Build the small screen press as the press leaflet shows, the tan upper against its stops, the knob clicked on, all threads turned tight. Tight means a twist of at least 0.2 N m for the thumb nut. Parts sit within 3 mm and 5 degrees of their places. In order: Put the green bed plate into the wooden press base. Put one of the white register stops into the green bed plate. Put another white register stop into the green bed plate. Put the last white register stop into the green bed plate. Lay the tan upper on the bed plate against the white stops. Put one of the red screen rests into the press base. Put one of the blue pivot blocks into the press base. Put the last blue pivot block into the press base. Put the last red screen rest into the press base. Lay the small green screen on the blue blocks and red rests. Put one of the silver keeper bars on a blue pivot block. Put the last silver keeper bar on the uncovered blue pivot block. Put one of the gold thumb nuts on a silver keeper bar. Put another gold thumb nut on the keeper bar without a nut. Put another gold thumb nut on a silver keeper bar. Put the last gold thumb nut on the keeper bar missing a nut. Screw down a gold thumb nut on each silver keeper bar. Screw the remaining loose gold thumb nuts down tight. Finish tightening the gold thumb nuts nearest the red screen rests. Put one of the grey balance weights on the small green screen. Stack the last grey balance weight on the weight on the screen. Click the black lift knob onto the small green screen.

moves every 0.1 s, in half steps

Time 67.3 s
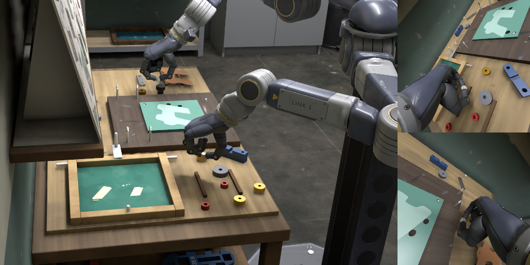C527 R482663645500600501400500490001t518534606i519557608m507543565r490541559l478541553e530592721 L511667548500600500591500459001t518466606i518443608m507456565r490459558l479460553e595617487

R561522418498420501500m500501499r500501499l500501499 L497498626500510500500m500499499r500498499l500499499
R555526430498432499500 L496500624501510502500
R543526446498446499500 L496500622501512502500
R531518462498462501500 L496502616500512500500e386508552
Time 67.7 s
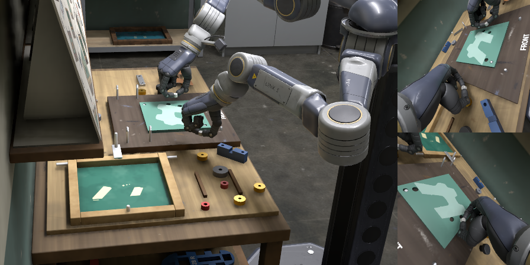C527 R493669630500600500418500442001t518534606i519557608m507544564r490542558l478541552e528597721 L510667575500600500587500452001t518466606i518443608m507455564r490458557l478459552e570620493

R519510478500476500500 L497506605500510500500
R509504489 L498510586501508502500
R505502496 L499514567501506502500
R504500499498500501500 L500514544500504500500
